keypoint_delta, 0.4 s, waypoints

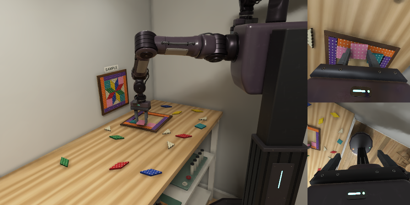R 480 57 1084, 0 100 0, 100 0 -7, 110. L -90 480 1050, 0 100 0, -94 0 33, 48. Base. Camera 528, -1 33 94, 100 4 0

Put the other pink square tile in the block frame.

R500500500 L503503620511499502488500497 B500500500
